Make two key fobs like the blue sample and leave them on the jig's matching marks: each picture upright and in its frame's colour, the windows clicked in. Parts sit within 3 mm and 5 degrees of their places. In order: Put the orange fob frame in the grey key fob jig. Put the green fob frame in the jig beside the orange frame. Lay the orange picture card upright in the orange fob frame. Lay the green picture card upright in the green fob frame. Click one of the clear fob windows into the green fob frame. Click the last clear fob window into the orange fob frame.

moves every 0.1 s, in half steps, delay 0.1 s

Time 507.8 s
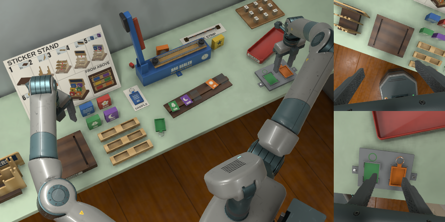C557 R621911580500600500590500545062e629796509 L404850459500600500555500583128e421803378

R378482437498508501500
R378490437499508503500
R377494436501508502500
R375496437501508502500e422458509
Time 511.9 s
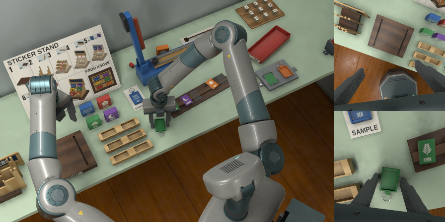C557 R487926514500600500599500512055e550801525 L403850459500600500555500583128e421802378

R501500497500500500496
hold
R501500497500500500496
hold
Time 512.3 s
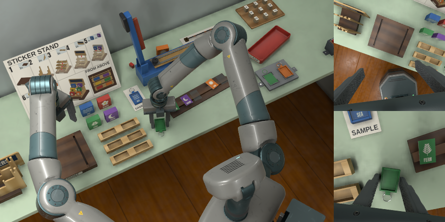C557 R487926514500600500599500512051e549801525 L403850459500600500555500584128e421802378

R502500499500500500496
hold
R502500499500500500496
hold
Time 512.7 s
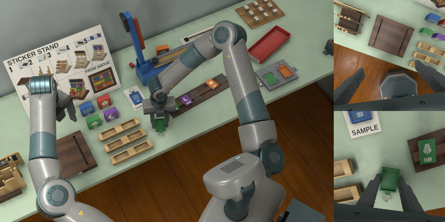C557 R487926514500600500599500512044e549801525 L403850459500600500555500584128e421802378

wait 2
R503478498500502500500
R506454499500508500500
R520428507500524500500
R541416516500540500500
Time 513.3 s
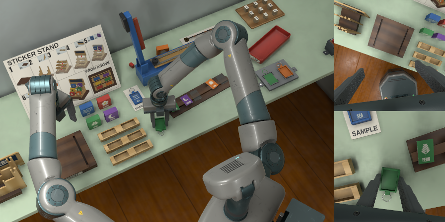C557 R487924515500600500599500511044e551799525 L403850459500600500555500583128e421802378

R569422530500556500500e595466498
R593436540500566500500e612476500
R610458549499570498500e620490502
R616472552501572497500e618498498
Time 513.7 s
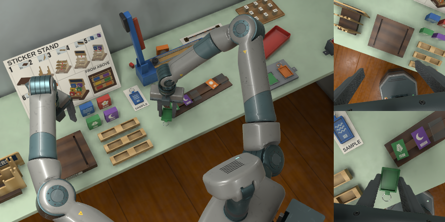C557 R497911519499600500598501482044e567793524 L403850459500600500555500583128e421802378

R620486555501572497500e617508497
R620492555501574497500
R621496554501572497500
R622498556501572497500
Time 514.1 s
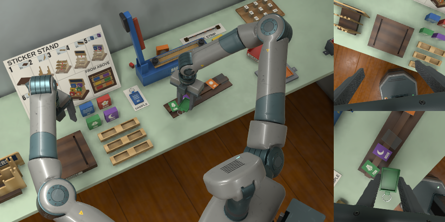C557 R517907529499600499582501443044e589793523 L403850459500600500555500584128e421803378

R622498556501572497500
R622498556501574497500
R622498556501574497500
R622498556503574496500
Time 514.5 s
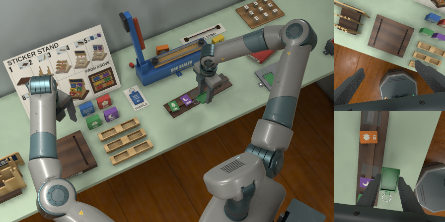C557 R537907538499600499551500414044e610797520 L404850459500600500555500583128e421803378

R623496557503572496500
R623496557503572496500
R626496558501572497500
R623496557501574497500
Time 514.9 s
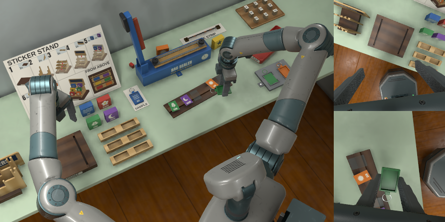C557 R557907548499600500510500400044e622795513 L403850459500600500555500584128e421803378

R625496556501574497500
R622496556502572499500
R622498556502572499500
R621500557502572499500
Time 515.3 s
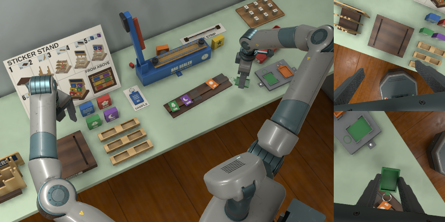C557 R578908558500600499466499406044e627791507 L404850459500600500555500583128e421803378

R620506555501572497500
R618512551501572497500e490502508
R606522546501566497500e474502519
R590530539502558499500e461504529
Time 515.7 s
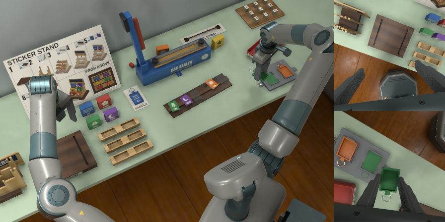C557 R599909568500600499430499429044e629791506 L404850459500600500555500583128e421803378

R558538527502542499500e458510532
R533542514502528499500e461514533
R511530503e472512524
Re484506513
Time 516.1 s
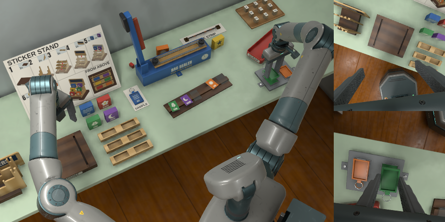C557 R611915574500600500413500451044e623792510 L403850459500600500555500584128e421803378

hold
hold
hold
R501498497
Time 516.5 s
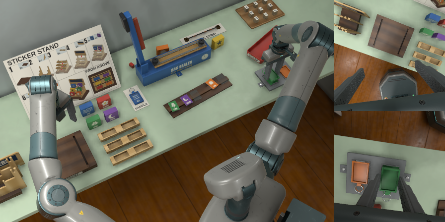C557 R611917574500600500412500453044e621792511 L404850459500600500555500583128e421803378

R499504498502500508500
R496514497506498519500e533522493
R494520497507498526500e538526490
R496520497e526524497
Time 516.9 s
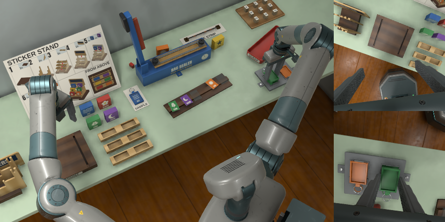C557 R610919574494600502412495453044e624793511 L403850459500600500555500583128e421803378

R501512497
R507506496
R509502495503500496500
R507500496504500491500
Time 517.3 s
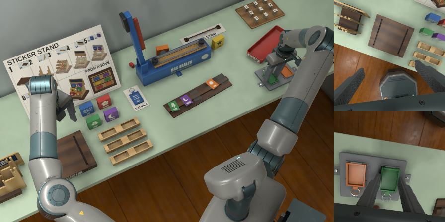C557 R611922574488599503413491452044e627796510 L403850459500600500555500584128e421803378

R503502496503500485500e450482521
R500506496496500481500
R500506496491500484500e437500535
R500506496490500490500
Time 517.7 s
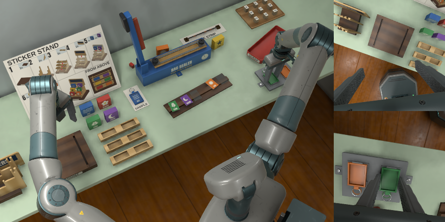C557 R611922574497600504412499452044e621793512 L403850459500600500555500584128e421803378

hold
hold
Re490504508
hold
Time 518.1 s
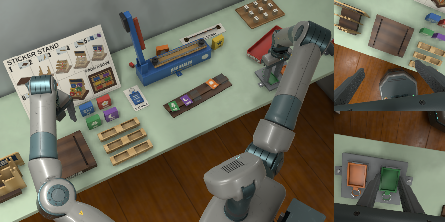C557 R611923574500600500412500452044e616793515 L404850459500600500555500583128e421803378

hold
hold
R501500497500500500510
R501500497500500500507
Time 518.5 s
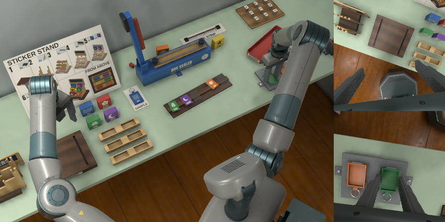C557 R611923574500600500412500452046e615793515 L403850459500600500555500584128e421803378

hold
hold
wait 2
R499478498500496500500e488490500
R494458497500488500500e480472493
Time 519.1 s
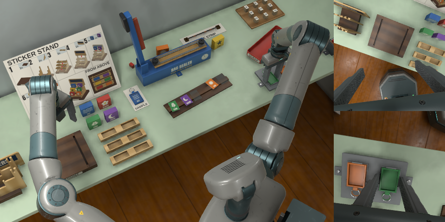C557 R611923574500600500412500452050e615793515 L403850459500600500555500584128e421803378

R475434496500470500500
R452426492502452499518
R422434488500432500500
R401450486500420500500
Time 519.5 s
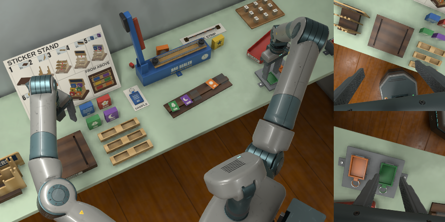C557 R607915574500600500420500440056e612787513 L404850459500600500555500583128e421803378

R387466485500414500500
R380478486500412500500
R379486485500412500500
R377492484498412501500e479518521
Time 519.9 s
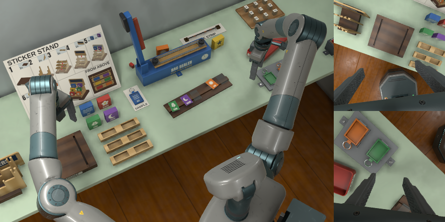C557 R589908572501600500457501410069e608782511 L403850459500600500555500583128e421803378

R378496483499412503500e479524523
R378500483499412503500e476528527
R379504485501412502500
R380508486501412502500
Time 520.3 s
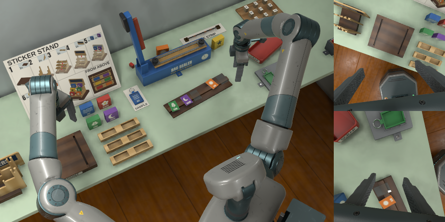C557 R568908569501600500509500400069e604784514 L404850459500600500555500584128e421803378

R391516485501418502500
R408526487499428503500
R440534490501448502500
R469538494501466502500
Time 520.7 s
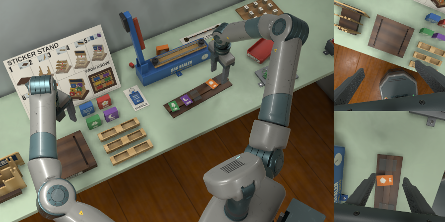C557 R549910567501600500555500417069e596789520 L403850459500600500555500584128e421802378

R489526497
hold
R501502497
hold
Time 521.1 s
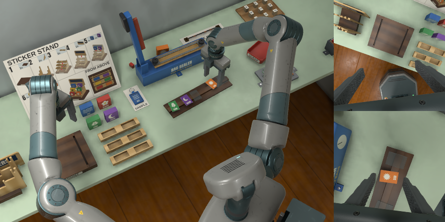C557 R545916567500600500567500426068e594793522 L404850459500600500555500583128e421802378

hold
R501496497500500500500
R501504497
R498518497
R498530497500500500497
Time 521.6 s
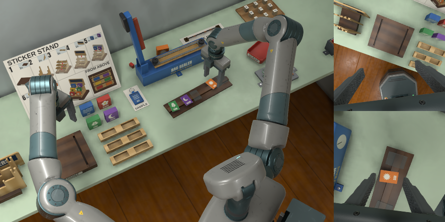C557 R545916567500600500567500426068e594794522 L403850459500600500555500584128e421802378

R496530497
R499522498500500500497
R499512498
hold
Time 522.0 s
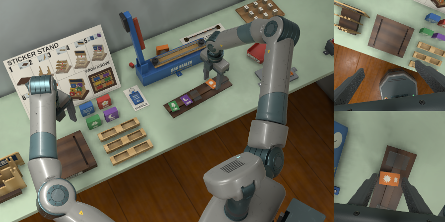C557 R544921567500600500567500426062e592796524 L403850459500600500555500584128e421802378

hold
hold
R501498497500500500497
R501498497500500500496
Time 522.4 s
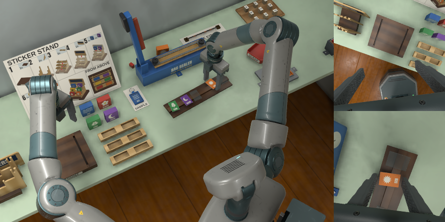C557 R544922567500600500567500426062e592797524 L404850459500600500555500583128e421802378

hold
R501496497500500500497
hold
R501496497500500500497
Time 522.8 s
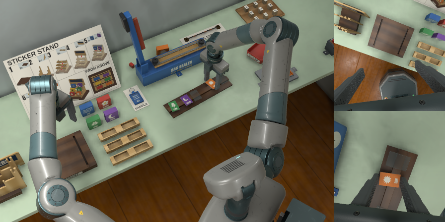C557 R544922567500600500567500426055e592797525 L403850459500600500555500584128e421802378

hold
R501498497500500500497
hold
R501498497500500500497
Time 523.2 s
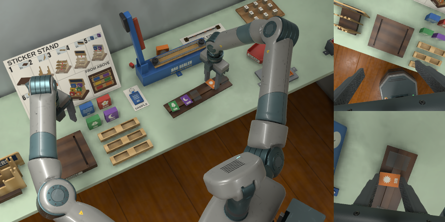C557 R544922567500600500567499426050e592797525 L403850459500600500555500584128e421802378

hold
hold
R501498497501500502496
R501498497501500502508
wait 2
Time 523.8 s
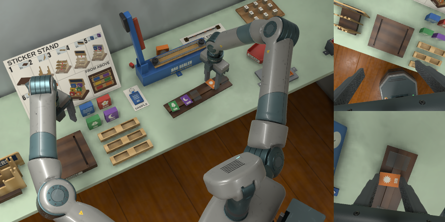C557 R544922567500600500567500426050e592797525 L403850459500600500555500584128e421802378

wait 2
R503474496
R510452497500502500500
R531432503502504499500
R561428507502506499500
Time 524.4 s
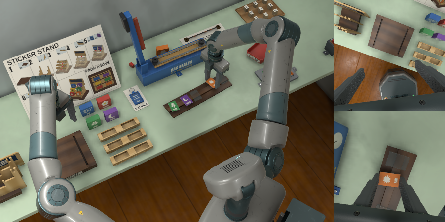C557 R545919567499600500567500426050e594795523 L403850459500600500555500583128e421803378

R593440515500508500500
R615456518500510500500
R629472522499510498500
R634484524499510498500
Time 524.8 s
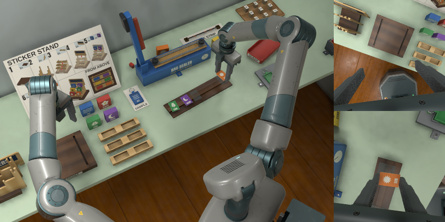C557 R558909569499600500564501423050e606791518 L404850459500600500555500584128e421802378

R634490524499510498500
R634496524501512497500
R635498521501512497500
R636498523501510497500
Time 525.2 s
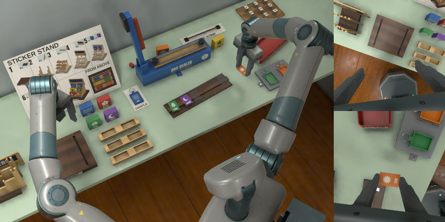C557 R581907574499600500559501419050e618792513 L404850459500600500555500584128e421803378

R636498523501510497500
R634500524501510497500
R633504522501510497500
R631510521500510500500
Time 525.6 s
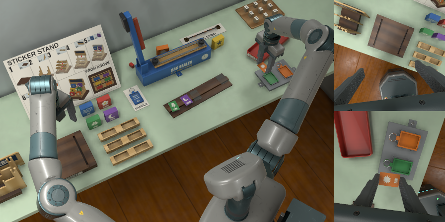C557 R604907578499600500554500416050e627794509 L404850459500600500555500583128e421803378

R618522519500510500500
R601532517502510499500
R567542509
R536542503501504497500
